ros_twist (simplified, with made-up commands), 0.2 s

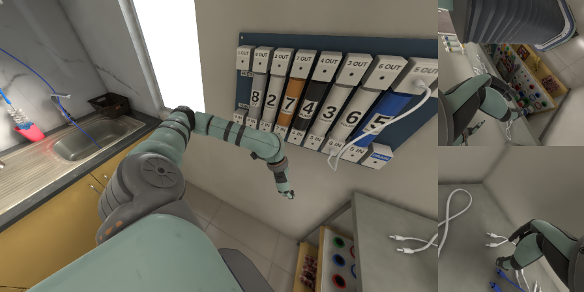R 617 -323 1008, -9 -5 -99, 44 -90 0, 25, tips 13 13 105, 13 66 106, 6 37 62. L 428 147 1023, 65 -18 -73, 60 71 36, 25, tips 13 -20 105, 18 -58 105, 3 -58 105. Base. Head 52 42. Camera 60 68 1500, 44 58 -68, 79 -62 -2

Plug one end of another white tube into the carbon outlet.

right_twist: {linear: {x: 0.006, y: -0.088, z: -0.073}, angular: {x: -0.02, y: 0.02, z: 0.85}}
right_gripper: {position: 0.019}
right_thumb: {thumb_x: 0.000, thumb_y: 0.008, thumb_z: 0.000}
right_index: {index_x: 0.000, index_y: -0.013, index_z: 0.000}
right_middle: {middle_x: 0.000, middle_y: 0.000, middle_z: 0.000}
left_twist: {linear: {x: 0.000, y: -0.002, z: 0.000}, angular: {x: 0.00, y: 0.00, z: 0.00}}
left_gripper: {position: 0.026}
left_thumb: {thumb_x: 0.000, thumb_y: 0.000, thumb_z: 0.000}
left_index: {index_x: 0.000, index_y: 0.000, index_z: 0.000}
left_middle: {middle_x: 0.000, middle_y: 0.000, middle_z: 0.000}
cmd_vel: {linear: {x: 0.000, y: 0.000}, angular: {z: 0.00}}
head: {pan: 0.00, tilt: 0.00}
